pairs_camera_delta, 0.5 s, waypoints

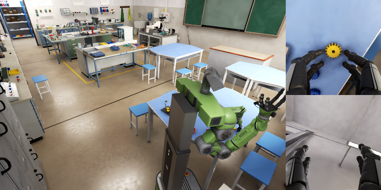R 766 -1 921, -6 -80 -60, -96 21 -19, 126, tips 18 -74 147, 18 74 147, -18 74 147, -18 -74 147. L 1002 371 1748, -1 86 51, 85 27 -45, 53, tips 18 34 147, 18 -35 146, -18 -34 147, -18 34 147. Base. Camera 1233, 0 -86 -51

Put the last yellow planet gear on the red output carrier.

R: position x=+0 y=+0 z=+0 thumb thumb_x=+0 thumb_y=+0 thumb_z=+0 index index_x=+0 index_y=+0 index_z=+0 middle middle_x=+0 middle_y=+0 middle_z=+0 ring ring_x=+0 ring_y=+0 ring_z=+0 | L: position x=+0 y=+4 z=+3 rotation rx=+0.0 ry=+0.0 rz=-0.1 grip=-7 thumb thumb_x=+0 thumb_y=-6 thumb_z=+0 index index_x=+0 index_y=+5 index_z=+0 middle middle_x=+0 middle_y=+5 middle_z=+0 ring ring_x=+0 ring_y=-6 ring_z=+0 | base forward=+0 left=+0 turn_left=+0.0
